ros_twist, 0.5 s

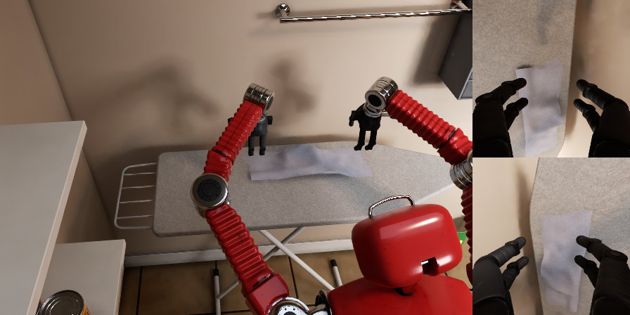R 709 -120 1016, 31 0 -95, -95 3 -31, 80, tips 19 -48 147, 18 48 147, -18 48 147, -18 -48 147. L 717 240 1016, 31 -1 -95, 95 -3 31, 79, tips 19 48 147, 18 -48 147, -18 -48 147, -18 48 147. Camera -333 380 1944, 72 -5 -69, -8 -100 -1

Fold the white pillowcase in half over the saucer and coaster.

finished: true
